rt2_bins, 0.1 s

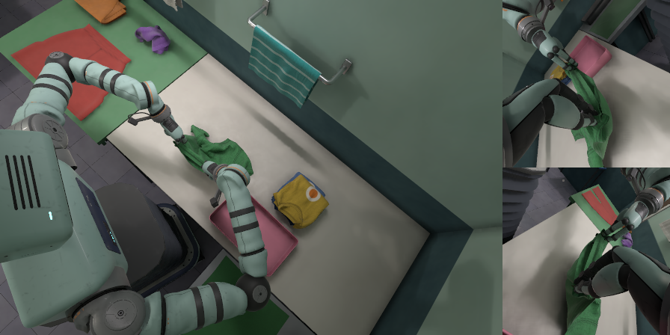R 416 15 141, 5 -1 -100, -23 97 -2, 0, tips 12 34 105, 18 41 105, 3 40 106. L 375 182 140, 4 -3 -100, -35 94 -4, 0, tips 11 -34 105, 18 -40 105, 4 -41 106. Base. Camera 323 -230 1037, 24 22 -95, 85 -52 10

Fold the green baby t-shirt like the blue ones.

0 136 133 141 134 126 126 255 128 128 128 128 128 128 128 128 128 135 133 141 126 125 130 253 128 128 128 128 128 128 128 128 128 128 128 128
